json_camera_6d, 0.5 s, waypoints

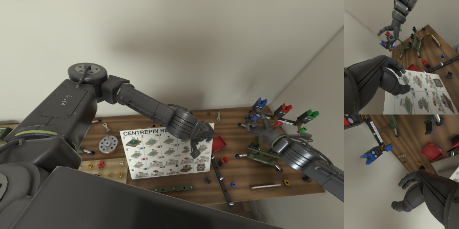R 341 -3 538, -24 -92 32, -12 35 93, 42, tips 13 12 104, 20 66 105, 6 66 105, -8 34 55, -18 33 50. L 119 104 508, 0 58 82, -91 34 -24, 30, tips 12 -18 105, 20 -60 105, 5 -61 105, -8 -34 55, -18 -33 50. Base. Head 13 54. Camera 1579, 0 -58 -81
{"right": {"position": [0.341, -0.003, 0.538], "rotation": [0.963, -0.184, 0.199, -0.125, 0.352, 0.928], "gripper": 0.042, "thumb": [0.013, 0.012, 0.104], "index": [0.020, 0.066, 0.105], "middle": [0.006, 0.066, 0.105], "ring": [-0.008, 0.034, 0.055], "little": [-0.018, 0.033, 0.050]}, "left": {"position": [0.119, 0.104, 0.508], "rotation": [0.415, 0.743, -0.526, -0.910, 0.338, -0.240], "gripper": 0.030, "thumb": [0.012, -0.018, 0.105], "index": [0.020, -0.060, 0.105], "middle": [0.005, -0.061, 0.105], "ring": [-0.008, -0.034, 0.055], "little": [-0.018, -0.033, 0.050]}, "base": [0.000, 0.000, 0.000], "head": [0.235, 0.948]}

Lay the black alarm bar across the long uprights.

{"right": {"position": [0.338, 0.153, 0.623], "rotation": [0.562, 0.825, 0.059, -0.789, 0.513, 0.337], "gripper": 0.042, "thumb": [0.013, 0.011, 0.104], "index": [0.020, 0.065, 0.105], "middle": [0.006, 0.066, 0.105], "ring": [-0.009, 0.034, 0.055], "little": [-0.017, 0.033, 0.050]}, "left": {"position": [0.119, 0.104, 0.508], "rotation": [0.415, 0.742, -0.527, -0.910, 0.338, -0.240], "gripper": 0.030, "thumb": [0.012, -0.017, 0.105], "index": [0.020, -0.060, 0.105], "middle": [0.004, -0.060, 0.105], "ring": [-0.008, -0.034, 0.055], "little": [-0.017, -0.033, 0.049]}, "base": [0.000, 0.000, 0.000], "head": [0.235, 0.948]}
